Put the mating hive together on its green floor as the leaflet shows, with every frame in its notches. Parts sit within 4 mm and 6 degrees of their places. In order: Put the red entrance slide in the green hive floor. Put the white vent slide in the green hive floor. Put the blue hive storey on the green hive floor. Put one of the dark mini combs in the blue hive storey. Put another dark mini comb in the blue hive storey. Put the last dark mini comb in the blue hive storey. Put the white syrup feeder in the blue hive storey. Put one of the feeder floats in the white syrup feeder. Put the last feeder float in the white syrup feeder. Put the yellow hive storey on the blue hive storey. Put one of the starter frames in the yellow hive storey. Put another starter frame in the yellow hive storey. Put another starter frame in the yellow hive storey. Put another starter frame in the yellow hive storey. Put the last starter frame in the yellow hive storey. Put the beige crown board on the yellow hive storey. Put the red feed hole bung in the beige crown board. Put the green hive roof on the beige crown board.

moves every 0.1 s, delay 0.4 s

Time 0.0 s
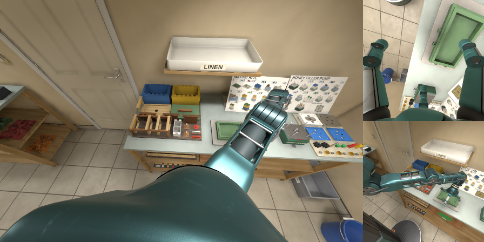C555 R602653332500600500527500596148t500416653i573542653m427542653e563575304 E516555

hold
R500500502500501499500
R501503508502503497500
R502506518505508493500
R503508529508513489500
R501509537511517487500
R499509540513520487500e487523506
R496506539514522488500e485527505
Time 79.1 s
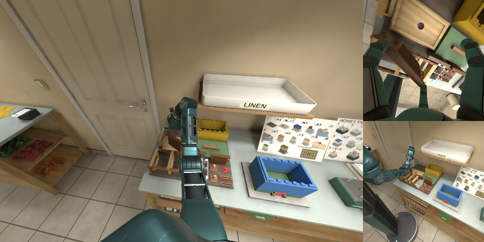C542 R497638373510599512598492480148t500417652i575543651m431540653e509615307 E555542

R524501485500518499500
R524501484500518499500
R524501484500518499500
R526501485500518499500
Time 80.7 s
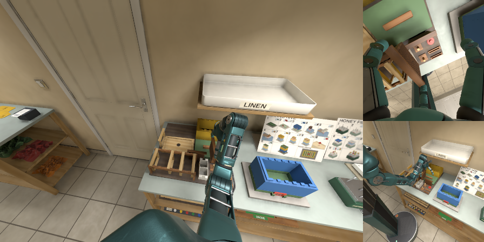C542 R559640353517599498543491410148t500417652i575543651m431540653e537626293 E555542

R547486480500503500500
R548486480500503500500
R548486480500502499500
R548486480500502499500
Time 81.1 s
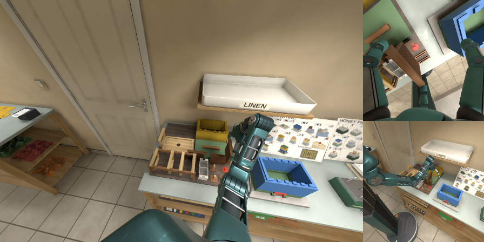C542 R580636346517598497534491406148t500417652i575543651m431540653e549621291 E555542

R548487481
R548489481
R547494483500497500500
R544500486501495500500
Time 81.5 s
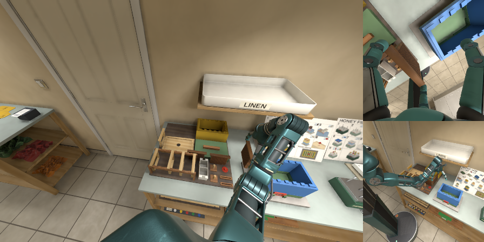C542 R601630338517599496530491405148t500417652i575543651m431540653e561614287 E555542

R531505490501496499500
R516509495500497499500
R505506499
R501502500
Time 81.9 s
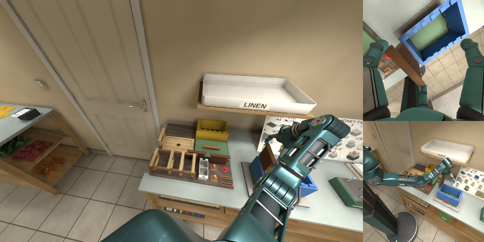C542 R621626330517599496531491405148t500417652i575543651m431540653e573603282 E555542

hold
hold
hold
hold
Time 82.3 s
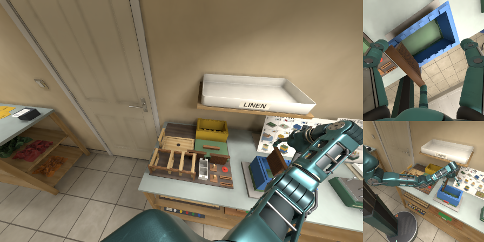C542 R630629328517598497535491407148t500417652i575543651m431540653e577599280 E555542

R499500501
hold
hold
hold
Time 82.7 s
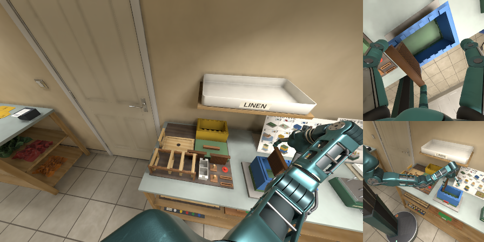C542 R630629328517598497535491407148t500417652i575543651m431540653e577599280 E555542

R500502498501500502500
R500505497
R500511497500501502500
R499518499
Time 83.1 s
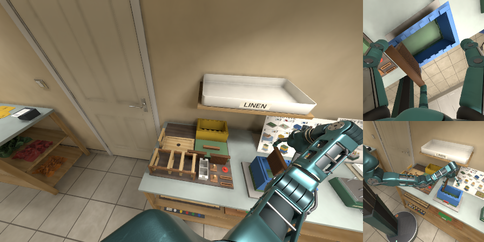C542 R630629328517598497535491407148t500417652i575543651m431540653e577599280 E555542

R499525500500500500500
R499530501
R500531501
R500530500
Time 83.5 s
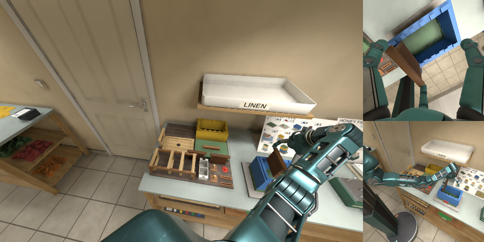C542 R630632327515599497535492407148t500417652i575543651m431540653e577600279 E555542

R500526500
R499520499
R500510500
hold
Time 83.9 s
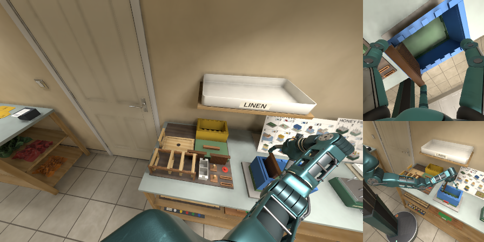C542 R630643327515599497535492407148t500417652i575543651m431540653e575606278 E555542

hold
hold
hold
R500500500500500499500
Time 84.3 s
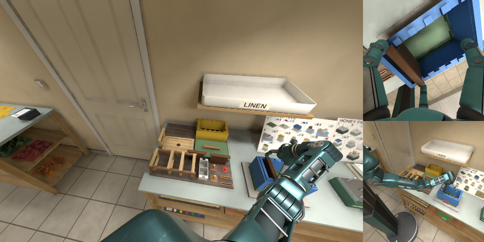C542 R630652327515599497535492407148t500417652i575543651m431540653e574609277 E555542

R500501500
R500505500500500499500
R500507500
R500506500
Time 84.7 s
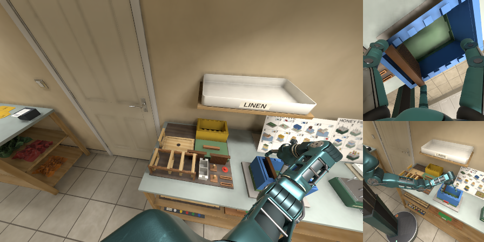C542 R630652327515599497535492407148t500417652i575543651m431540653e574609277 E555542

hold
hold
hold
Rt500495499m498501500
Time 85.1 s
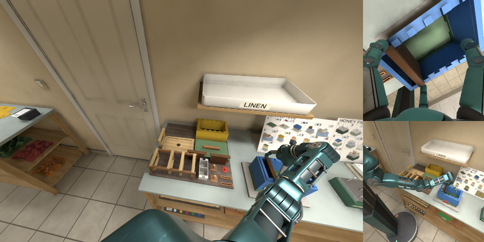C542 R630654327517599497535492407148t500417652i575543651m431540653e573610276 E555542

Rt500496499
hold
Rt500498499m497501499
Rt500499500m497502499
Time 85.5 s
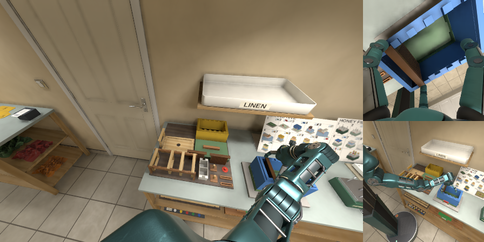C542 R630654327517599497535492407148t500417652i575543651m431540653e573610276 E555542

Rt500500501m497502499
Rt500501501
hold
Rm499501500
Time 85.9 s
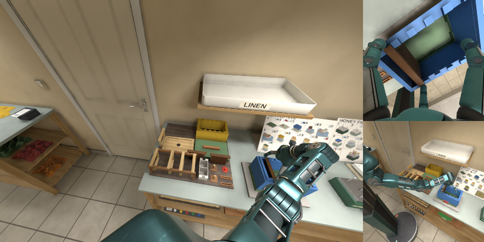C542 R630654327517599497535492407148t500413651i575543651m429541653e573610276 E555542

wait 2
R500495500
R500490500
R500489500
R500491500
R500494500
hold
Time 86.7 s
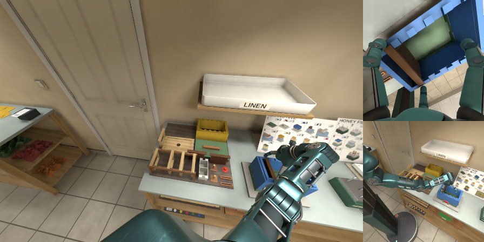C542 R630654327516599497535492407148t500413652i575543651m425544652e573610276 E555542

hold
hold
R495494502500499500500t500508501i493496501m507496501
R489488504500498501500t500514501i488493501m512493501
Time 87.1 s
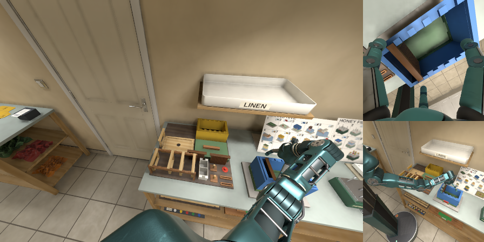C542 R630650327517599498535492407148t500413652i575543651m425543652e574609277 E555542

R479492508499497501500t500513501i488493501
R469499512499496502500t500509500i489494500m510494500
R459504516499494502500t500506500i490494500m509495500
R453505518498493503500t500505500i490494500m509495500
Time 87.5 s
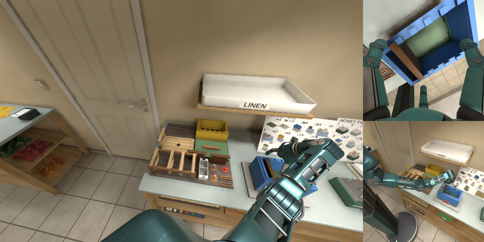C542 R629648328516599498536492407148t500417652i571541652m428541653e573609277 E555542

R450506519498492503500t500505500i490494500m510495500
R450506519499492503500t500506500i490494500m509495500
R450506519499493503500t500508500i490494500m510494500
R450506519498493504500t500508500i490494500m510494500
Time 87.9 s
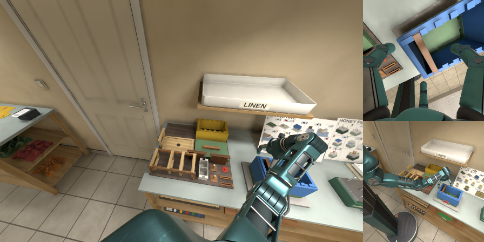C542 R614648333514599498543492410119t500430653i557533652m442534653e568614280 E555542

R450505520499492504500t500509500i490494500m510494500
R450505520499492503500t500509500i490494500m510494500
R450506519499493503500t500509500i490494500m510494500
R450506519499493503500t500508500i490494500m511494500
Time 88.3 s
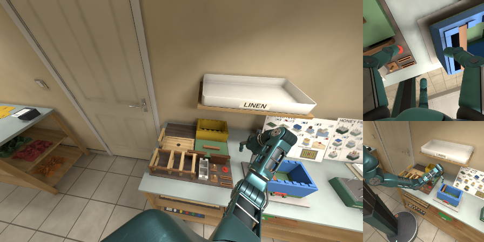C542 R593650341511599497553491415096t500438653i546526652m453527653e557621284 E555542

R450506519499492503500t500511500i490494500m511494500
R450505519500492503500t500512500i490494500m511494500
R450505519500493504500t500512500i496497500m505497500
R450505519500493504500t500513500i496498500m505497500
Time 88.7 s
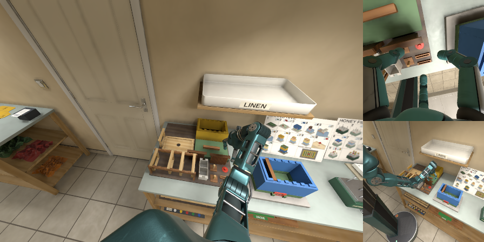C542 R574652348507600496561492421074t500448653i535520653m463522653e547624288 E555542

R452505519500492503500i499500500m502499500
R456507517499493503500t500504499i493496498m508496498
R464513514500495503500t500503500i499499500m501499500
R473519510500496502500t500504499i497498499m503498499
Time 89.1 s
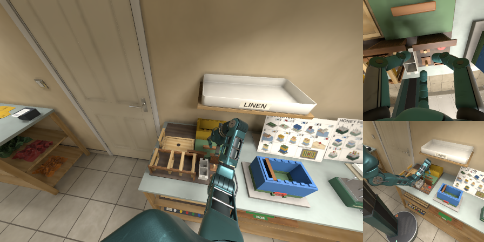C542 R550655357503600495571495429047t500463653i525514653m474515653e538626292 E555542

R485522505t500509497i493496497m507496496
R495520502t500501500i501501500m499501500
R500513500t500500501i503502501m497502501
hold
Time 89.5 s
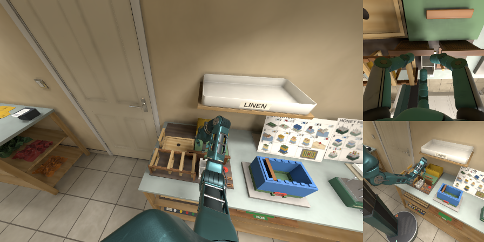C542 R532660363499600495577497436036t500470653i521512652m479512652e530625296 E555542

R500500500
hold
hold
hold
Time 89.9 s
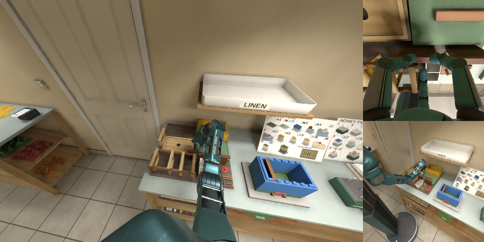C542 R529666364499600494578497437033t500474652i521512652m479512652e527627295 E555542

R500506500
R500511500500499500500
R500513500
R500511500501500500500
R500508500
hold
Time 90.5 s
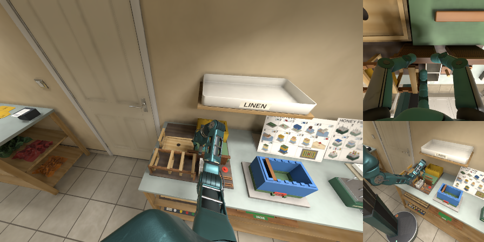C542 R529667365499600495578497437036t500474653i523513652m477513652e527627295 E555542

hold
hold
Rt500506500i496498500m504498500
hold
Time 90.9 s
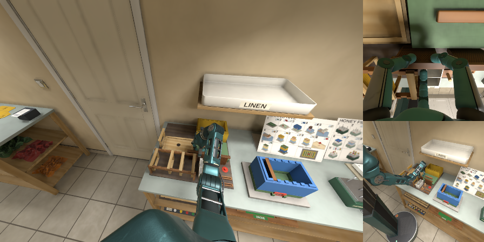C542 R529672365499600495578498438036t500474653i523513652m477513652e527628294 E555542

Rt500506500m504498500
Rt500505500i496498500m504498500
Ri496498500m501500500
Rt500501499i498499500
Rt500504498i497498498m506497497
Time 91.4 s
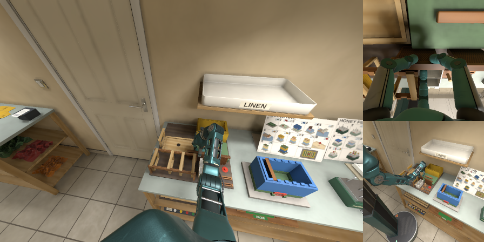C542 R529672365499600495578498438029t500478653i520512652m480512652e527628294 E555542

Rt500507497i493496496m511494495
Rt500508496i491495495m514492493
Rt500507497i492496496
hold
Ri494497498m512493495
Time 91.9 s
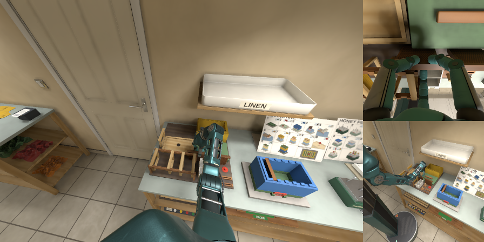C542 R529672365499600495578498438023t500482652i517510652m481511653e527628294 E555542

Ri494498498
Ri494498498
Ri494499498m513492494
R500495500i494499498
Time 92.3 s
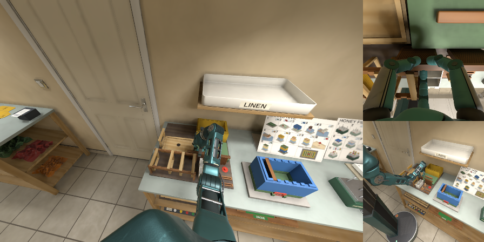C542 R529672365499600495578498438019t500485651i514508650m481511652e527628294 E555542

R500488500i494499498
R500482500i494499498m513492494
R500480499i494500497
R500474500t499505498i494500497
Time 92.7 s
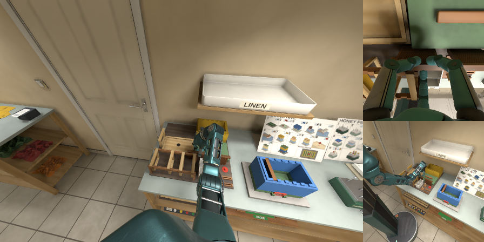C542 R529672365499600495578498438019t500485651i514508651m481511653e527628294 E555542

R500465500t499505498i494500497m513492493
R503458499499501500500t499504498i494501498m513491493
R507455497499503500500t499504498i494501498m513491493
R516461493500507500500t499504498i494501498m513491493
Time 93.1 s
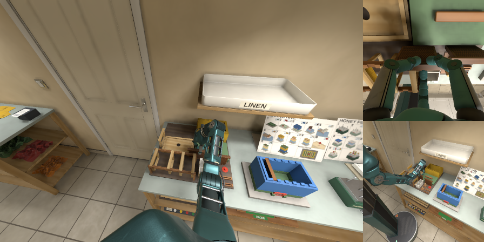C542 R529664364499600495578498438019t500485651i514508651m481511653e527627295 E555542

R526471489500511500500t499504498i494501498m513491493
R534482486500515500500t499504498i494501498m513491493
R538488484500517500500t499504498i495502498m513491493
R540492483500518500500t499504498i495502499m513491493
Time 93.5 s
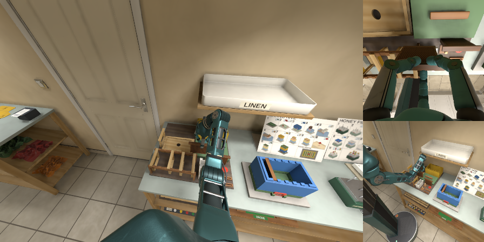C542 R531647364499600495576498435019t500485651i514508650m481511652e529622299 E555542

R540492483500518500500t499504498i494502499m513491493
R540492484500518500500t499504498i494502499m513491493
R540492484500519500500t499504498i494502498m513491493
R540492483500519500500t499504498i494502498m513491493
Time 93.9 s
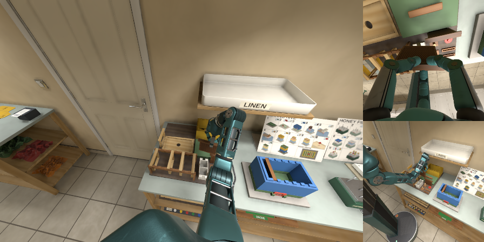C542 R546639358498600496560498420019t500485651i514508650m481511652e536621298 E555542

R540492483500518500500t499504498i494502498m513491493
R540492483500518500500t499504499i494502499m513491493
R539492484500518500500t499504499i494503499m514491493
R540493484499518500500t499504499i494503499m514491493
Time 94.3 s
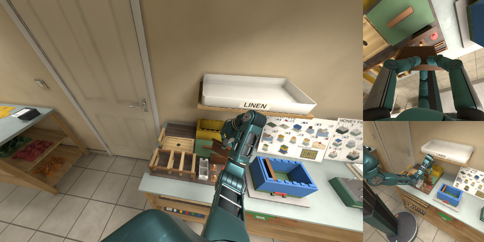C542 R563636351496600497536499407019t500485651i514508651m481511652e545621293 E555542

R540492483499518499500t499504498i494502498m513491493
R540492483500518499500t499504498i494502498m513491493
R539492483500518500500t499504498i494502498m514491493
R539492484500518500500t499504498i494503499m514490493
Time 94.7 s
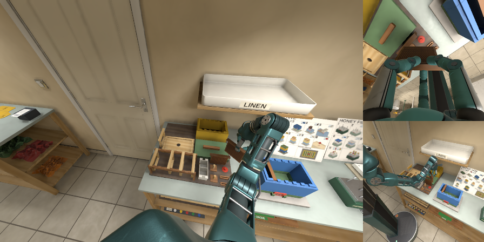C542 R580633344495600498510499400019t500485652i514508651m481511652e553619290 E555542

R538493484500517500500t499504498i494503499m514490493
R537495485499516500500t499504498i494503499m514490493
R537497484499516500500t499504498i494502498m514490493
R538499484500516500500t499504498i494502498m514490493
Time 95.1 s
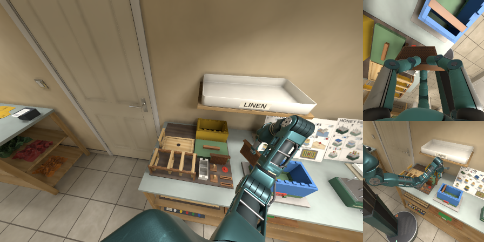C542 R597629337495600499483498402019t500485651i514508651m481511652e561616286 E555542

R539502483500517499500t499504498i494502498m514490493
R537503484500516499500t499504498i494503498m514490492
R532503486500514500500t499504499i494503499m514490493
R524504490500510499500t499504499i494503499m514490493
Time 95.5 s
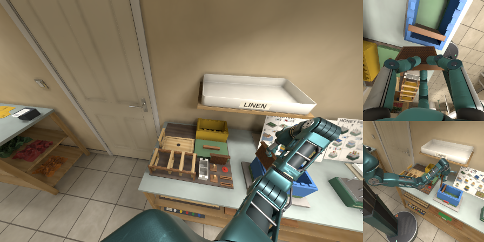C542 R613628331494600499460497409019t500485651i514508651m481511652e568610283 E555542

R513508494500505499500i494503499m513490493
R504509498500502499500t499504498i494502498m513490493
Rt499504498i494502498m514490493
Rt499504498i494502498m514490493
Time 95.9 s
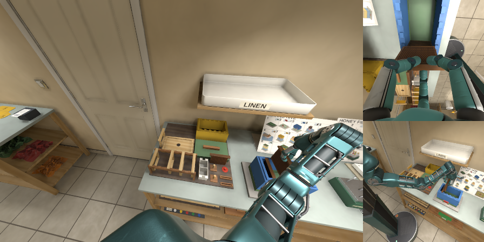C542 R628629325494600501440497420019t500484652i514508651m481511652e574606279 E555542

Rt499504498i494503499m514490493
R500500500t499504498i494503499m514490493
R500501500501500500500t499504498i494503499m514490493
R501501499502501500500t499504498i494502498m513490493
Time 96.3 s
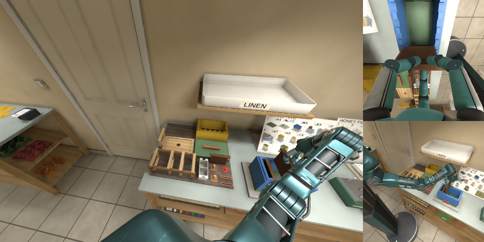C542 R631632324495600501438497422019t500485652i514508651m481511652e575606277 E555542

R501506499502501500500t499504498i494502498m513490493
R501514500t499504498i494502498m514490493
R500522500t499504498i494503498m514490493
R499528500t499504498i494503498m514490493
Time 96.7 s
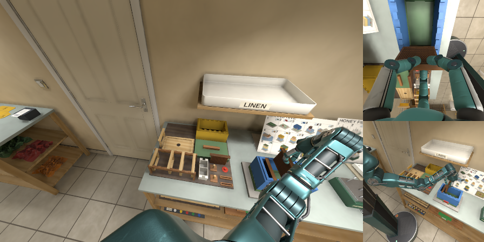C542 R630632324495600502438498422019t500485651i514508651m481511652e575606277 E555542

R499531500t499504498i494503498m513490492
R500532500i494503499m513490493
R500528500t499504498i494503499m514490493
R500523500t499504498i494503499m513490493
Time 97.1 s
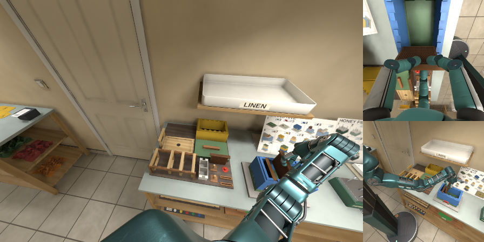C542 R631639324495600503437499422019t500485651i514508651m481511652e574610276 E555542

R500515500t499504498i494502498m513490493
Rt499504498i494502498m513490493
Rt499504498i494502498m513490493
Rt499504499i494503499m513490493
